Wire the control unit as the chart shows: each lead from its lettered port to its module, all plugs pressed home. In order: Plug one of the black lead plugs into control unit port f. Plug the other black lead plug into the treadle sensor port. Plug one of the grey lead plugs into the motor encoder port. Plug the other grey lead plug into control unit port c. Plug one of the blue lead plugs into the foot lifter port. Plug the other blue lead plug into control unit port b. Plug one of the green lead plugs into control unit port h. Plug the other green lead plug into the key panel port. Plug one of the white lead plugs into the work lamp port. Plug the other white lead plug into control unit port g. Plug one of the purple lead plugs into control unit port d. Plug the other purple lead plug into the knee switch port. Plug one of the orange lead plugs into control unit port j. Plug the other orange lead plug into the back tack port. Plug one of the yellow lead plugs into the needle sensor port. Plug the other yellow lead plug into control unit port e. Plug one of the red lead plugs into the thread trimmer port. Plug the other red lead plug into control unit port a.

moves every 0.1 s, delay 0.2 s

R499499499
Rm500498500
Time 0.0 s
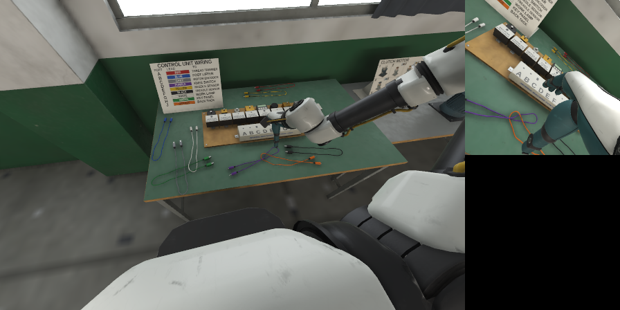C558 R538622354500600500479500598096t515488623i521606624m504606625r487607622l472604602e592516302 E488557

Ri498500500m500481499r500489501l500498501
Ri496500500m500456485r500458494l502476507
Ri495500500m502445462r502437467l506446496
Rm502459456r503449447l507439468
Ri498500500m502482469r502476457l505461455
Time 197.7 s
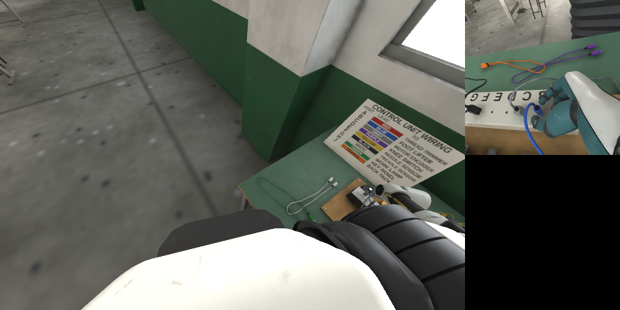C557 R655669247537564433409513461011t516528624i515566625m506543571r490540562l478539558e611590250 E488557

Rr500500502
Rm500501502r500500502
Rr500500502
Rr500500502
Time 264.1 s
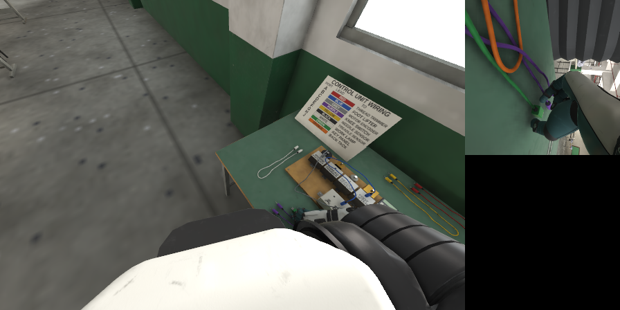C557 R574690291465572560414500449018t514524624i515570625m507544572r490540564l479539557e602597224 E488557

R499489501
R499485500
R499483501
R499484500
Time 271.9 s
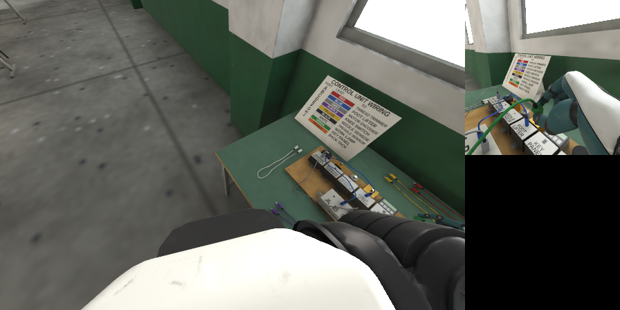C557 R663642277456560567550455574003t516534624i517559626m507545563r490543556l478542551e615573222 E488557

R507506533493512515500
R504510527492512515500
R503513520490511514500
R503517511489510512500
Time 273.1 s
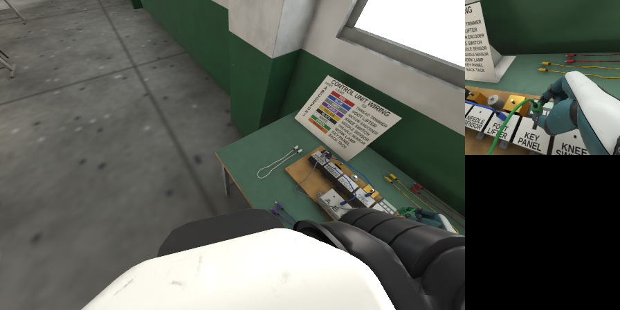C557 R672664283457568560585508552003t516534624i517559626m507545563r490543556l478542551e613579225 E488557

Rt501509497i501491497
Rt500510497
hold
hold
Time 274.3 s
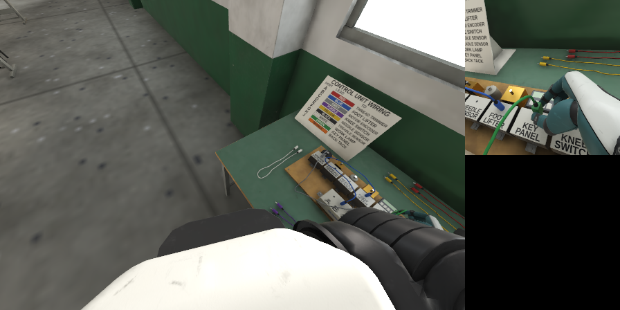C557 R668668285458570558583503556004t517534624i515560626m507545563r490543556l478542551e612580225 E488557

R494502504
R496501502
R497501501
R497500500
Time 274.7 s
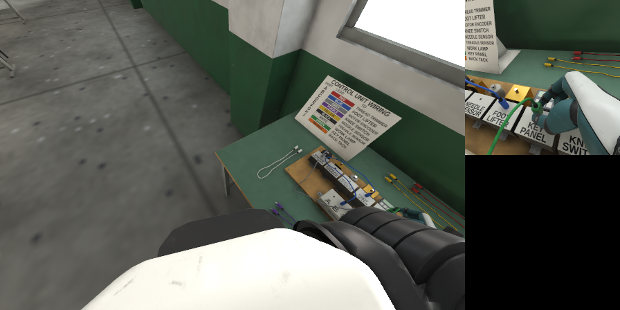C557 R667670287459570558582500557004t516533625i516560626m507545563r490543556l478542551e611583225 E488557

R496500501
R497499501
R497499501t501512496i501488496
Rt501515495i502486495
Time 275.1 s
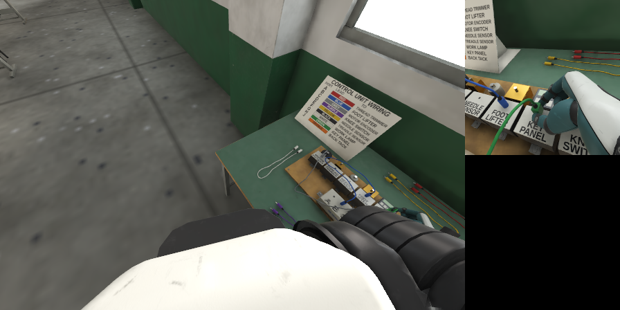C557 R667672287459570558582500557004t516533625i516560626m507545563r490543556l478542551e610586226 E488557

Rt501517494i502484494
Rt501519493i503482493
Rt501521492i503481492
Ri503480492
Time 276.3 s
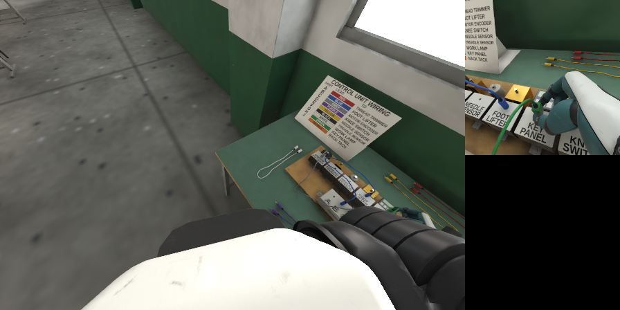C557 R667670287459570558582500557004t515534625i516560626m507545563r490543556l478542551e612582225 E488557

hold
hold
hold
hold
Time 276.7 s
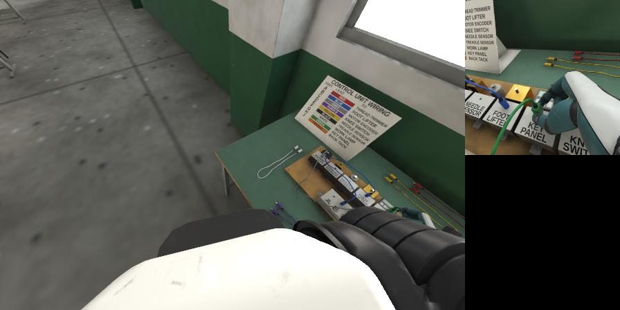C557 R667670287459570558582500557004t516534625i516560626m507545563r490543556l478542551e612582225 E488557

R497497501499501502500
R497497501499502504500
R497497501498504505500
R497497501498504505500
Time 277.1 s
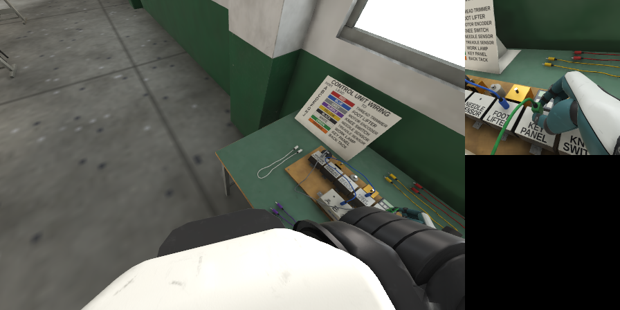C557 R667670287458570558583502556004t516534624i516560626m507545563r490543556l478542551e611583225 E488557

R497496501498503504500
R497496501499503503500
R496496501499502502500
R496497501
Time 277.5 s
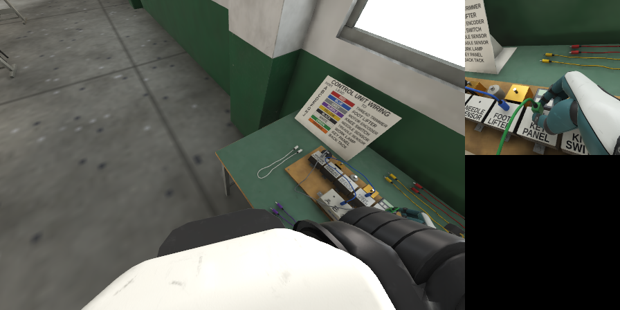C557 R667670287456568559585509552004t516534624i516560626m507545563r490543556l478542551e612581226 E488557

R497498500
R497499500
R497499500
R497499501
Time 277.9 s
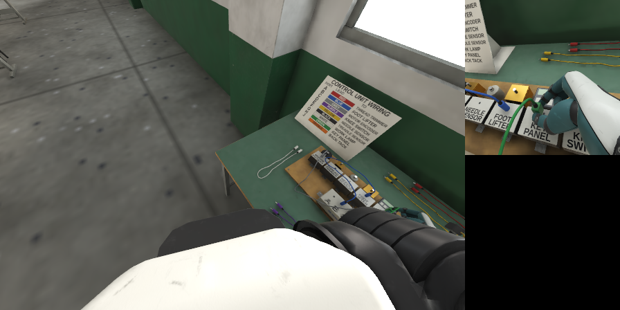C557 R667671287456568559585510551004t516534624i516560626m507545563r490543556l478542551e612581226 E488557

R497498501
R496498501
hold
hold
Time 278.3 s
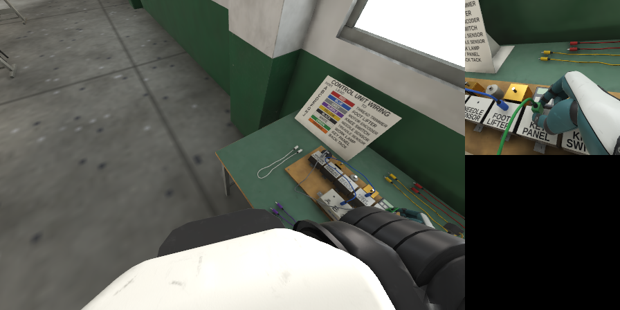C557 R667672287456568559585510551004t516534624i516560626m507545563r490543556l478542551e611583226 E488557

hold
hold
R497498501
R497499501
hold
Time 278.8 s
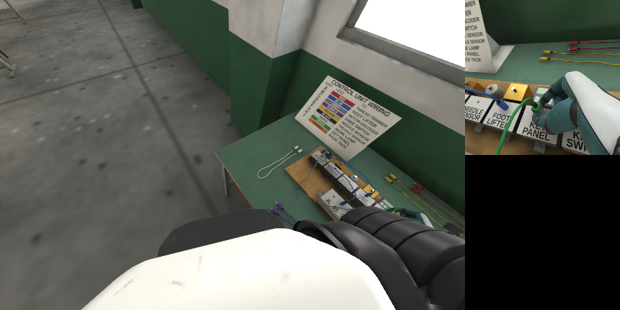C557 R667672287456568559585510551004t516534624i516560626m507545563r490543556l478542551e611584226 E488557

Rt500511496i502487495
Rt500513496i502485495
Rt500516495i503483494
Rt500518493i503482493
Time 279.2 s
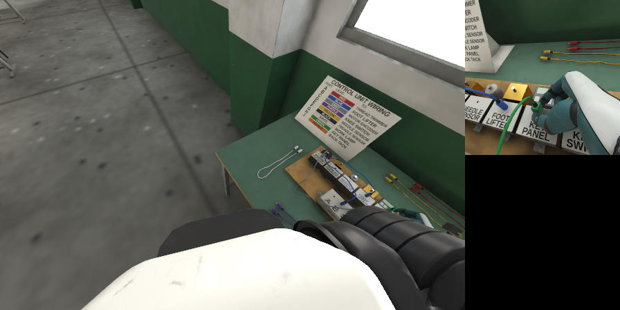C557 R667672287456568559585510551004t517534624i516560625m507545563r490543556l478542551e611585226 E488557

Rt501520492i504480492
Rt501521492i503479491
Rt501517494i502482493
Rt500511497i500488496
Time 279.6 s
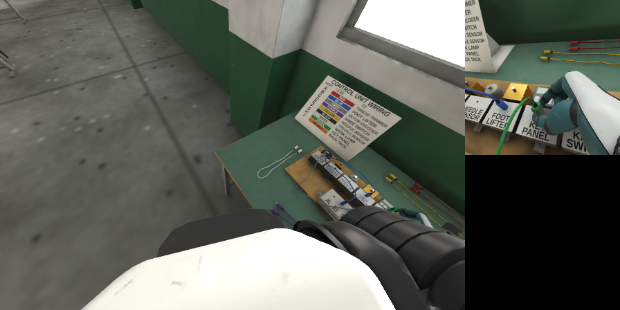C557 R667672287456568559585510551003t517534624i518559626m507545563r490543556l478542551e611585226 E488557

Rt500513496i502486495
R496498500t501517494i503483493
R496499500t501519493i503481492
Rt501521492i504479491
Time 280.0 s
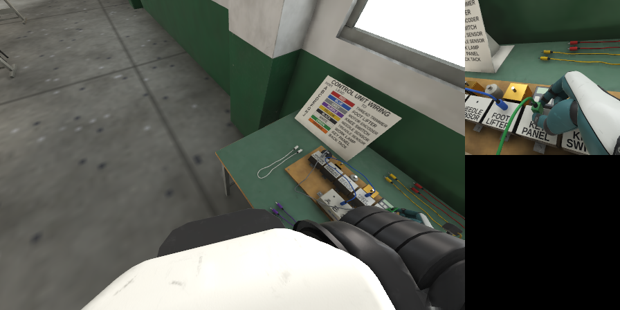C557 R667672287456568559585510551004t516534624i516559625m507545563r490543556l478542551e611585226 E488557

R497500500
hold
hold
R496499501
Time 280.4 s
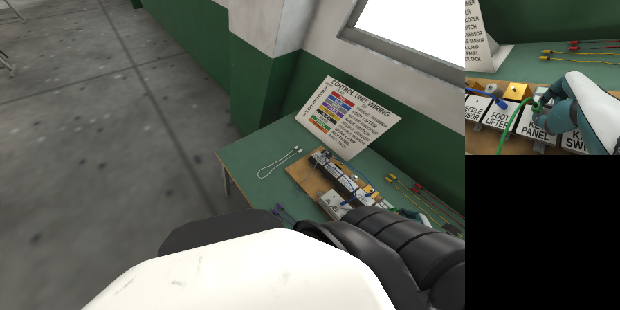C557 R667673287456568559585510551003t517534624i518559625m507545563r490543556l478542551e610587226 E488557

hold
R497500501
R497499501
hold
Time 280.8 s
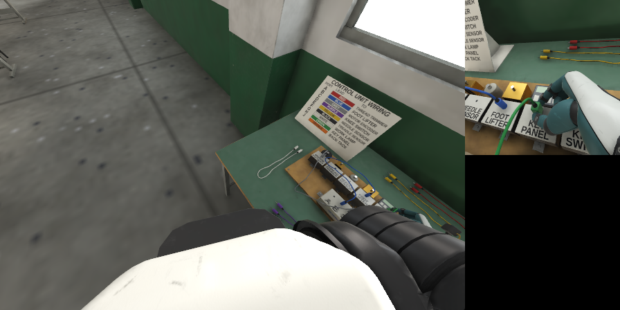C557 R667673287456568559585510551003t517534624i518559625m507545563r490543556l478542551e610587226 E488557

hold
hold
hold
R497499501
R497500501
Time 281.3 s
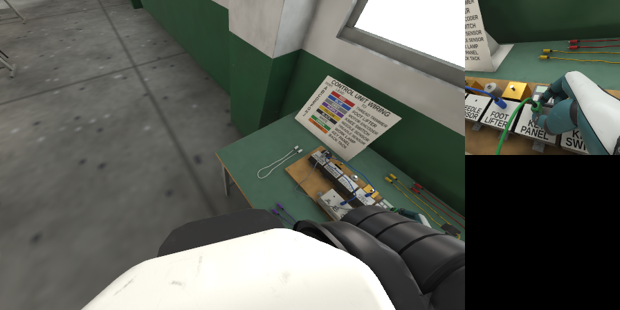C557 R667673287456568559585510551003t517534624i518559625m507545563r490543556l478542551e610587226 E488557

hold
R496500501
hold
R497501501t501520493
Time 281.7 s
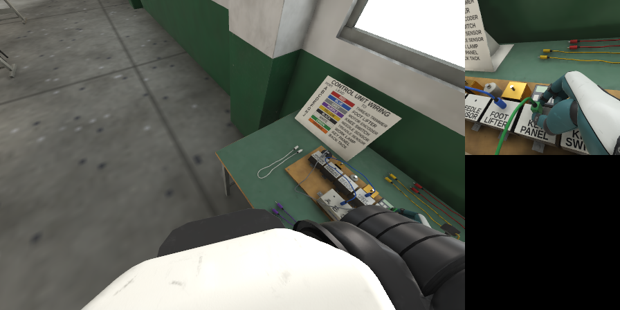C557 R667674287456568559585510551003t517534624i518559625m507545563r490543556l478542551e609589227 E488557

hold
hold
hold
R496498501t500517494i500483493
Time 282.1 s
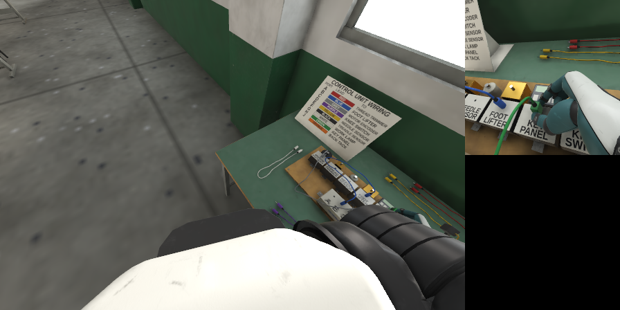C557 R667674287456568559585510551003t518534624i518559625m507545563r490543556l478542551e609590228 E488557

R496496501t500506498i500494498
R496496501t500499500i501501500
R496496500t501497500i502503500
Rt501496500i501504500
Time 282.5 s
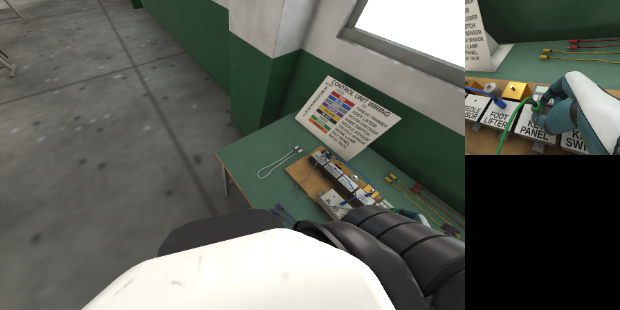C557 R667674287456568559585510551004t517533624i517560625m507545563r490543556l478542551e609588227 E488557

R497494501t500497500
R496488502503500496500m500499502r500499501l500499501
R495482502506500493500t498499500i498501500m500499506r500499502
R494480501507500491500i497501500m500498507r500498506l501498505
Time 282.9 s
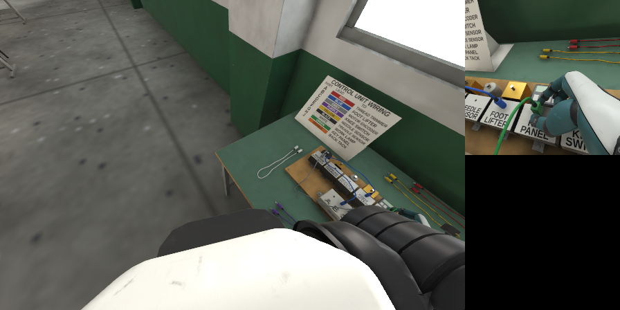C557 R667673287456568559585510551010t518529624i519564625m507545563r490543556l478542551e610585226 E488557

R495481501506500491500t497499500m500499507r500499504l501499504
R496486501m500500506r500498504l501498504
Rr500498503l501499503
R497496501r500499503
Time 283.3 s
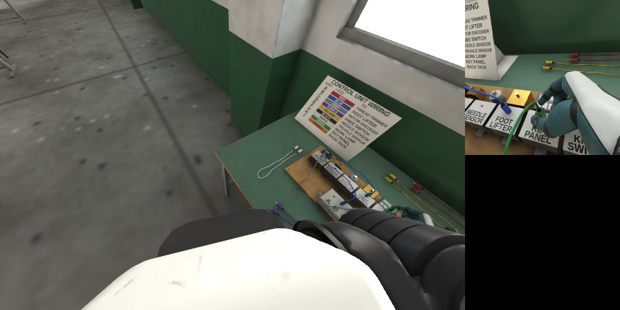C557 R666667287464567565586496552010t516529624i516565625m507543571r490541561l479540555e615574226 E488557

Rl500500502
Rr500500502
Rr500500502l500500501
Rr500501501
R496495501r500501501
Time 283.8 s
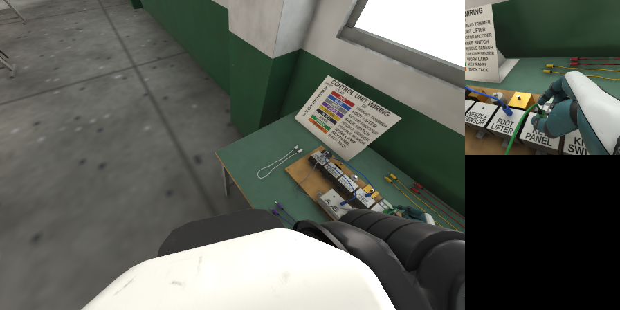C557 R666666287465567565586495552011t515528624i516565625m507543574r490539565l479538559e615574226 E488557

hold
hold
hold
R498498501t500505500i500495500
R499501502
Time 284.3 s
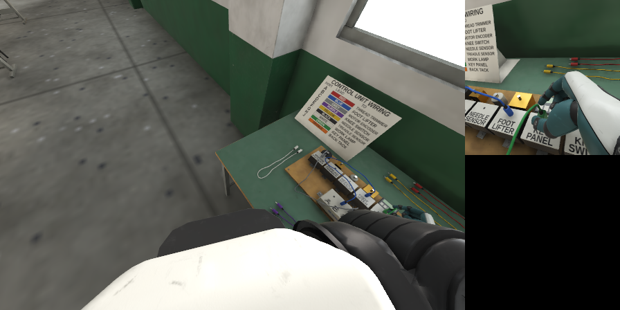C557 R666666287464567565586495552011t515528624i516565626m507543574r490540566l479539559e616573226 E488557

R500502502i500495500
Rt500504500i500495500
Rt500504500i501495500
R497497501t500499500i501494500
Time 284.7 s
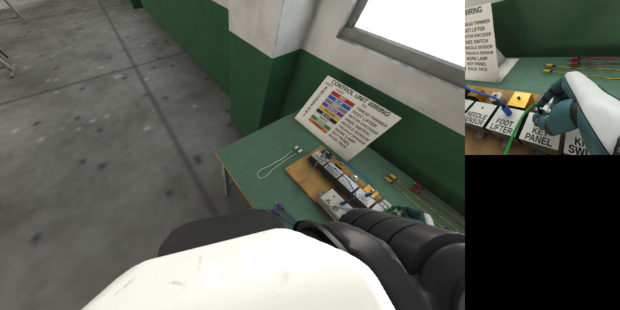C557 R666667288464567565586495552003t515533624i516559626m507543574r490540566l479539559e614577225 E488557

Ri501494500
R497498501t500503499i500497499
R497501500t500510498i501493497m500500499r500500498l500501499
R497503500t500512497i501491496m500500497r500500497l501500497
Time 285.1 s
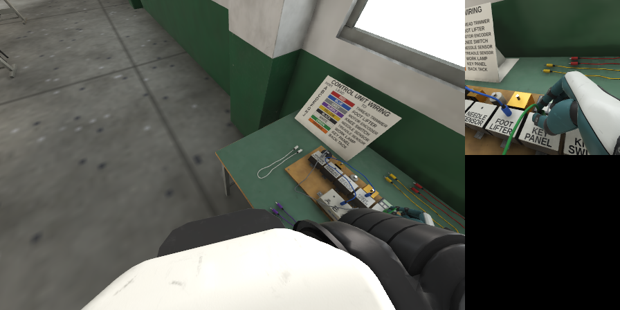C557 R666668288464567565585495552000t516533624i516553626m507543574r490540566l479539559e614577225 E488557

R497505500t500516496i502489495
R497505499500500499500t500520494i502486494m500500497r500500497l501501497
R497506499t500523493i503484493m500500497r500500497l500500497
R498507499t500525492i503482492m500500497
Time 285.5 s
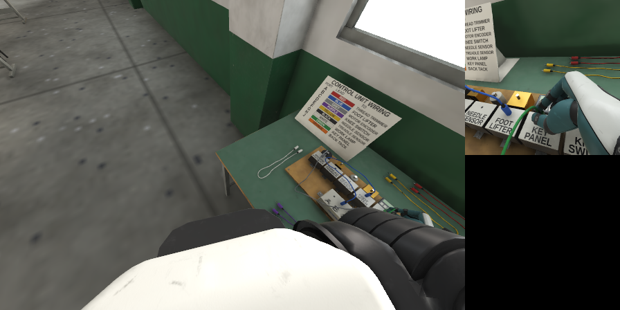C557 R667668288464566566585494552000t517534625i517550625m507544570r490540562l479539556e613581225 E488557

R498508500t501528491i504480491m500500497r500500497l500500498
Rt501529490i504478490m500500497l500501498
R496506501m500500497r500501497
R496507501m500500497
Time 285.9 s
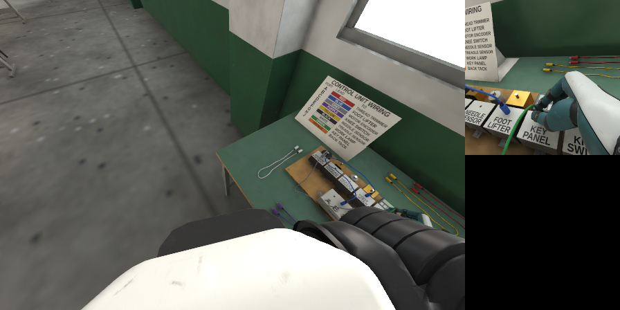C557 R667669288464566566585494552000t519537625i517552626m507544567r490540559l479539553e612583225 E488557

R497507500l500501499
R497508500m500501498r499501499
hold
R496508500498501500500
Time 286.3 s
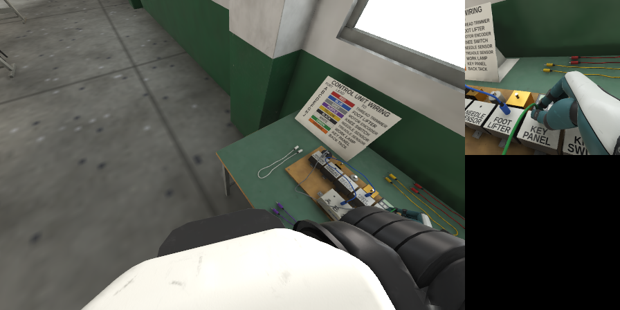C557 R668670288464566566585494552000t520538625i517552626m507544564r490541557l479541552e612585225 E488557

Rr500501499l500501499
hold
R497508499498500500500
hold
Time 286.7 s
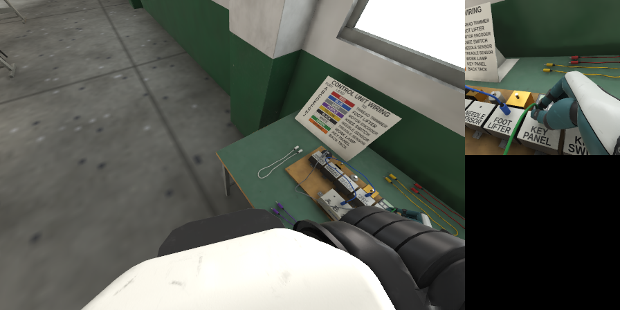C557 R668670288465566566586494551000t520538625i517552626m507545563r490542556l478542551e612585225 E488557

hold
R496500500t498525490r500501500
R496494500t497518493i503484493m500500502r500500501l500499501
R496493500t496503497i500500498m500500506r500499506l500499503
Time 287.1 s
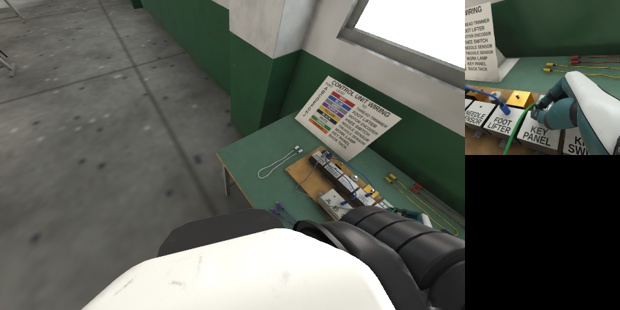C557 R668669288464566566585495552000t519538625i517552626m507545563r490543556l478542551e612584225 E488557

R497493499t496491499i499512500m499501508r500498505l501497506
R497493499t497489499i498517500m500498508r500498507l501499505
R497492499t497489500i498515500r500499505
R498491498t499495500i499506500m500499503r500500504l500500502
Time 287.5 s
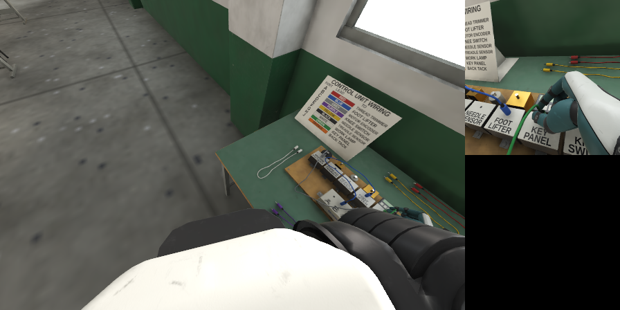C557 R666668287465567565586495552007t516531624i516561625m506545571r490541562l479539556e613578224 E488557

R500489496i500499500r500500502l500500502
R502487494t500501500i500498500
R501486494l500500502
R499489496
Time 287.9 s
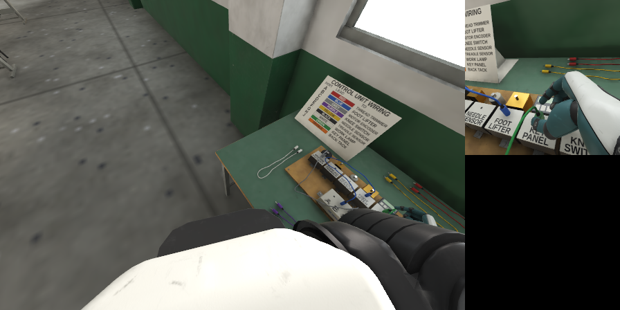C557 R668665285465567565586495551013t515527624i515567625m506543574r490540566l478540559e615575225 E488557

hold
hold
hold
R497490509503500501500t500504500i500495500
R497484519507499501500
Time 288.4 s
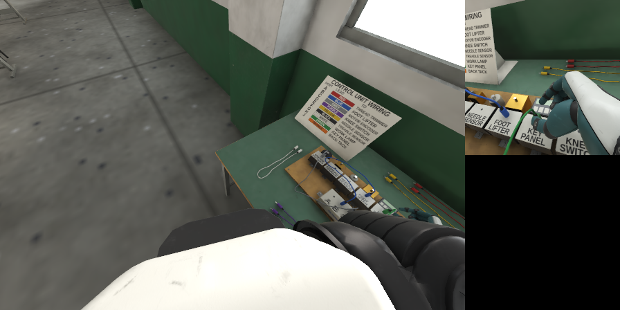C557 R668664284464567565585495552013t515527624i515567625m506543574r490540566l478539560e616572225 E488557

R494478531510497500500t500504500i500495500
R491476538511495499500t501504500i501495500
R485476546510492497500t501504500i501495500
R481479549509489495500t501504500i501495500
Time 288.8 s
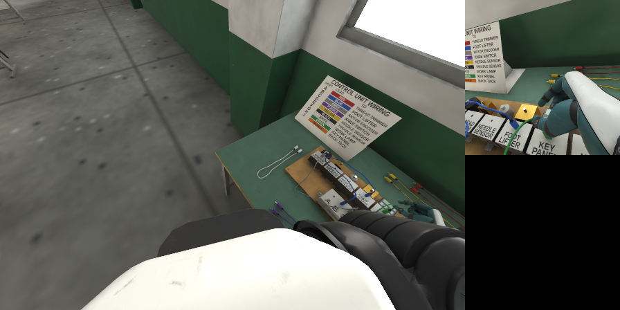C557 R667657295462559571584489554006t515531624i515561626m506543574r490540566l478539560e617571229 E488557

R477484549506486492500t500504500i500497500
R476488546504485489500t500501500
R476492542502485487500t500505498i501494498m500500499r500500499l501500499
R476494538501486486500t500502500i500499500m500500501r500501500l501500500
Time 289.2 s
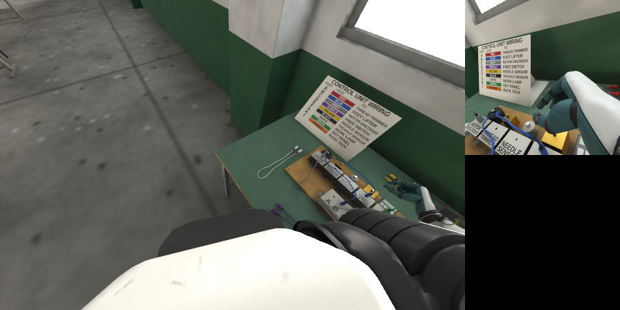C557 R659651314455557569571476566000t515536624i516556626m506543574r490540566l478539560e618573235 E488557

R477497534499487486500t500503499i500496499m500500499l500500499
R478497531499488485500t501506498i501494498m500500497r500500498l500500498
R480498529498488484500t500499501i500502501m500501500r500499500l500499500
R481499527498488484500i499504501m500500501r500500501l500500501
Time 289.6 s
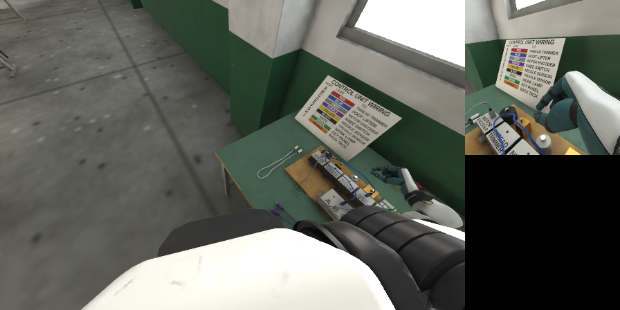C557 R650651329455567559548463579000t516540623i517552624m506544572r490540565l479539558e617577240 E488557

R482499526498489484500m500500502
R483498526499490484500
R483497526499490483500
R484497526499490483500
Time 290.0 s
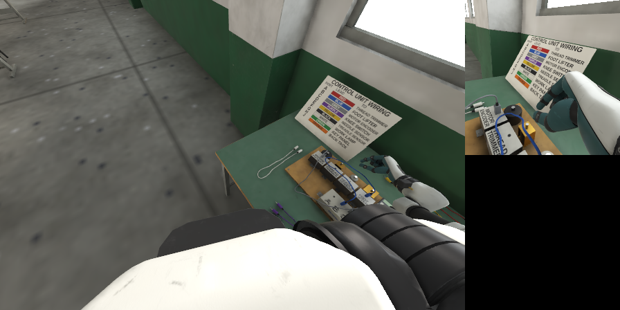C557 R645653340463578551526456586000t515537625i516556626m506544574r490541567l478539560e615581244 E488557

R484495527500491483500
R484493527500491482500
R482491528501491482500
R482489530502491482500
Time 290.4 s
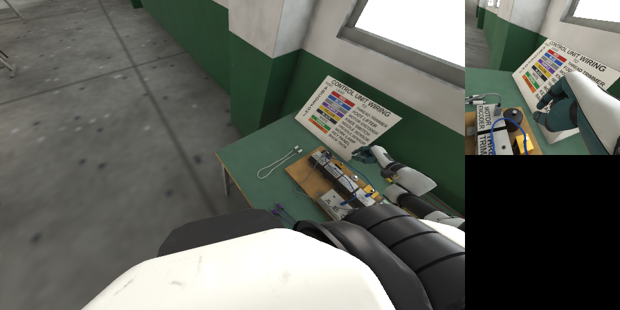C557 R640652349475585547507453588000t515537625i516556626m506544574r490541567l478539560e614585249 E488557

R480488531502491483500
R478487531502491482500
R475488530503491482500
R473490527504492483500
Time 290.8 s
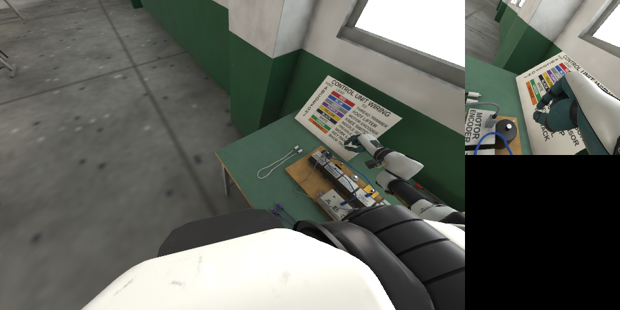C557 R634649362490588546483453587000t515537625i516556626m506544574r490541567l478539560e612588254 E488557

R471494524503491483500
R471499521502491483500
R471506518502491483500
R471511516501492482500
